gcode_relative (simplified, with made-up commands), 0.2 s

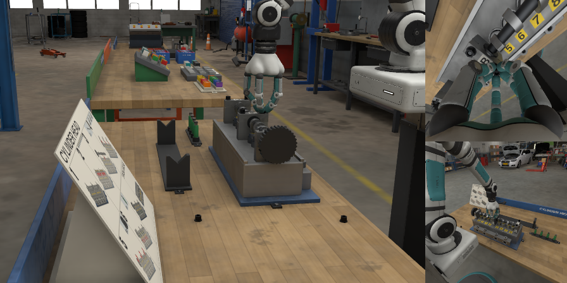R 453 -23 193, 0 0 -100, -97 23 0, 14, tips 0 -14 147, 15 -5 147, 9 12 147, -9 12 147, -14 -5 147. Base. Camera 825 1316 466, -16 -95 -26, -99 17 1

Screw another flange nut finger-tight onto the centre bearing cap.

G91 G1 X0.3 Y-1.1 Z-0.4 A0.4 B-0.1 C-5.5 S0.0
M100 (thumb) 0.0 4.4 0.1
M100 (index) -2.7 0.9 0.2
M100 (middle) 0.1 1.5 0.4
M100 (ring) 1.4 -2.5 0.2
M100 (little) 3.5 1.8 0.2
